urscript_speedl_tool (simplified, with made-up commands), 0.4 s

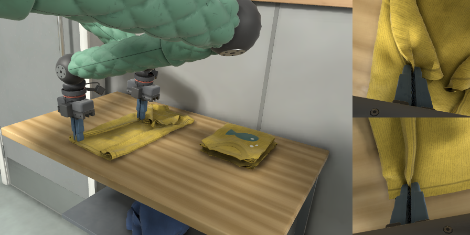R -278 444 918, 4 100 -3, 83 -5 -56, 3. L -104 434 1093, -7 100 5, 82 9 -56, 3. Base. Camera 1283, 2 37 93, 100 -5 0

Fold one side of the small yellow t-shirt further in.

right: speedl(in_tool([-0.001, -0.002, -0.003, 0.00, 0.00, 0.00]), a=5)
right: rq_move(244)
left: speedl(in_tool([0.002, -0.001, -0.008, -0.02, 0.00, -0.01]), a=5)
left: rq_move(244)
set_base([0.000, 0.000, 0.000])
